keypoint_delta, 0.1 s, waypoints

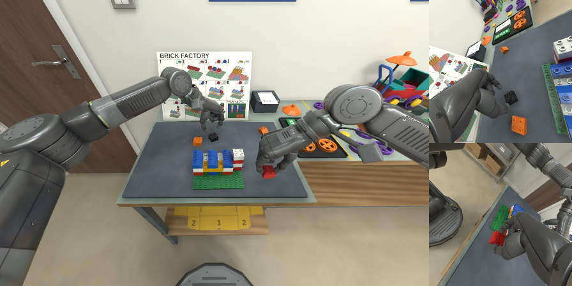R 150 338 224, 0 100 0, -100 0 -4, 15, tips 15 26 124, 15 67 125, 6 44 68, -9 40 61, -21 40 55. L -8 361 436, 0 100 0, -89 0 -46, 24, tips 15 -20 124, 15 -74 125, 6 -44 74, -10 -41 66, -21 -39 59. Base. Head 0 34. Camera 436, 0 72 70, 100 0 0

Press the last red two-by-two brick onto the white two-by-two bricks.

R478476523487500500514500501t501512497i501489497m500500499r500500498l501501499 L500499501496500497504500501t501500500i500500500m500500500r500500499l500500499 B500500500 E496501
